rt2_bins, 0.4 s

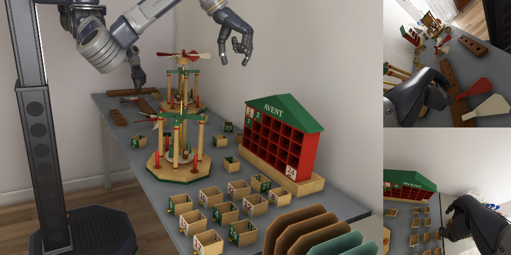R 404 -622 443, 0 0 -100, 86 -50 0, 22, tips 15 21 124, 15 73 126, 7 43 74, -10 40 66, -21 39 59. L 423 433 105, 2 -1 -100, 0 100 -1, 16, tips 15 -31 124, 23 -62 125, 6 -63 126, -10 -40 66, -22 -40 59. Base. Camera -63 -1313 568, 41 83 -37, 90 -43 4

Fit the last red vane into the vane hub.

0 128 128 128 128 128 128 195 128 128 128 128 128 128 128 128 128 128 128 128 128 128 128 128 130 103 130 126 117 212 128 128 128 128 128 128 128 128 128 128 128 128 128 128 128 128 128 128
